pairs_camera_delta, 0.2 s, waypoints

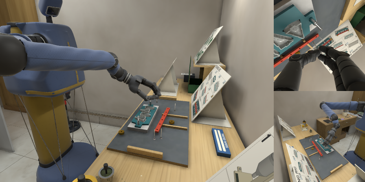R 113 25 896, 86 49 15, 40 -82 42, 0, tips 0 -8 176, 15 8 178, -15 5 178. Base. Camera 428, -2 -95 -31

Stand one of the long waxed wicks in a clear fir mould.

position x=-41 y=+9 z=+0 rotation rx=-0.3 ry=+0.1 rz=+1.0 thumb thumb_x=+0 thumb_y=+3 thumb_z=-1 index index_x=+0 index_y=-3 index_z=-1 middle middle_x=+0 middle_y=-2 middle_z=-1 | base forward=+0 left=+0 turn_left=+0.0
